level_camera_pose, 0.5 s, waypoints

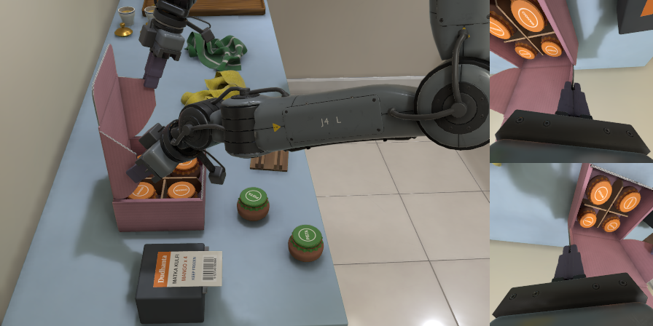R -198 534 931, -36 92 -18, 45 0 -89, 2. L -188 574 675, -65 71 28, -40 0 -92, 5. Base. Camera 754, 1 63 77, 100 -1 0
R450633483464592482545500411002 L453643419435571528460500408005 B500500500

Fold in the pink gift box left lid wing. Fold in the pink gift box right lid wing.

R453634476459591495511500401000 L455644426428569502498500400000
